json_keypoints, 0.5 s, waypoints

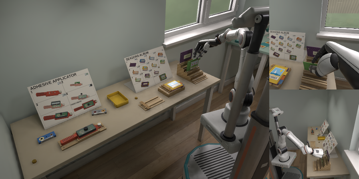R 625 -39 212, -5 57 -82, 98 20 8, 4, tips 22 47 177, 23 83 178, 8 62 106, -14 57 94, -30 56 85. Base. Camera -716 944 924, 80 -25 -54, -32 -95 -4
{"arm": {"points": [631.1, -107.1, 311.0, 613.6, -41.4, 211.5, 637.1, -36.6, 213.4], "thumb": [21.7, 47.0, 176.9], "index": [22.6, 82.7, 178.4], "middle": [8.1, 61.9, 105.5], "ring": [-14.1, 56.5, 93.9], "little": [-29.9, 55.6, 84.6]}, "base": [0.0, 0.0, 0.000]}

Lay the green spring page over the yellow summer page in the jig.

{"arm": {"points": [676.9, -214.1, 280.9, 658.2, -128.5, 198.2, 680.6, -124.9, 199.9], "thumb": [21.7, 49.1, 176.7], "index": [22.3, 83.7, 178.6], "middle": [8.9, 61.9, 105.8], "ring": [-14.1, 57.5, 93.9], "little": [-29.4, 55.7, 84.8]}, "base": [0.1, -0.2, 0.000]}
